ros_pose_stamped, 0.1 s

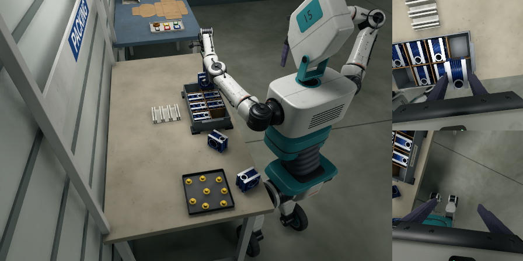R 330 -173 329, 0 0 -100, 0 -100 0, 128. L 636 172 166, -1 -1 -100, 97 -25 -1, 55. Base. Camera -564 810 1038, 65 -30 -70, -44 -90 -1
right_pose: {position: {x: 0.3300, y: -0.1733, z: 0.3292}, orientation: {x: 1.000, y: 0.000, z: 0.000, w: 0.000}}
right_gripper: {position: 0.1280}
left_pose: {position: {x: 0.6364, y: 0.1716, z: 0.1660}, orientation: {x: -0.791, y: -0.611, z: 0.006, w: 0.001}}
left_gripper: {position: 0.0547}
base: {forward: 0.0000, left: 0.0000, turn_left: 0.000}

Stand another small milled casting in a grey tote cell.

right_pose: {position: {x: 0.3297, y: -0.1733, z: 0.3292}, orientation: {x: 1.000, y: 0.000, z: 0.000, w: -0.001}}
left_pose: {position: {x: 0.6470, y: 0.1559, z: 0.1629}, orientation: {x: -0.791, y: -0.612, z: 0.001, w: -0.001}}
left_gripper: {position: 0.0448}
base: {forward: 0.0001, left: -0.0001, turn_left: 0.000}
